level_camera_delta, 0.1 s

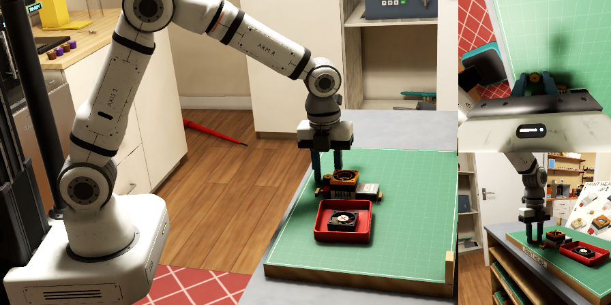R 137 642 1227, 0 100 0, 94 0 -34, 34. Camera 685, -5 42 91, 99 12 0

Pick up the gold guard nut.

R500500500500500500466
